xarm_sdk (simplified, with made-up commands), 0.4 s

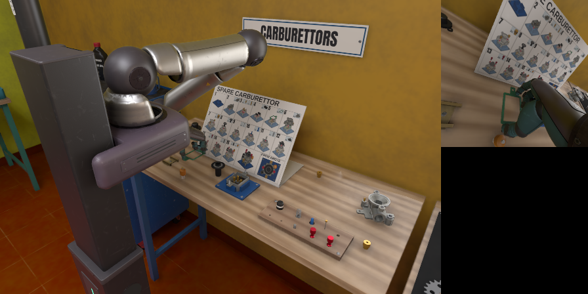R 366 139 78, 0 0 -100, 94 -35 0, 46, tips 15 5 124, 15 87 125, 7 43 68, -10 41 61, -22 40 55. Base. Camera -316 -592 657, 66 58 -48, 65 -76 -2
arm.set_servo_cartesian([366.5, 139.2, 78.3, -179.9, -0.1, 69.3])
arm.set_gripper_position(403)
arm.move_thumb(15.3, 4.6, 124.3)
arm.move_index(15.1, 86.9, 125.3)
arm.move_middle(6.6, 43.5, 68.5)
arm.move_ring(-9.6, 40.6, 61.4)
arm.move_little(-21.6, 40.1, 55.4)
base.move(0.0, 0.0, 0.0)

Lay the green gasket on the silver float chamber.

arm.set_servo_cartesian([379.8, 23.2, 94.8, -180.0, 0.1, 69.3])
arm.set_gripper_position(274)
arm.move_thumb(15.4, 8.9, 124.4)
arm.move_index(15.3, 82.6, 125.5)
arm.move_middle(6.5, 43.5, 68.4)
arm.move_ring(-9.7, 40.7, 61.3)
arm.move_little(-21.4, 40.2, 55.3)
